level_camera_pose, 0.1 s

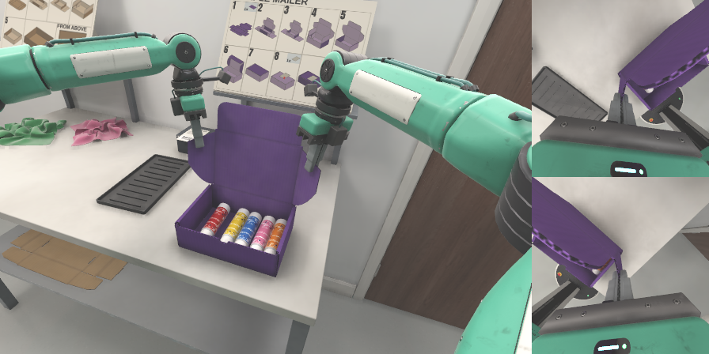R 127 311 527, -13 99 2, 83 10 55, 2. L -147 313 614, 13 99 -6, 35 -10 -93, 2. Base. Camera 521, 4 55 83, 100 -7 0
R532578382487599502583510555002 L463578404513599494535490407002 B500500500

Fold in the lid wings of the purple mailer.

R528577381492600504597507523000 L465578401510600498564493424000
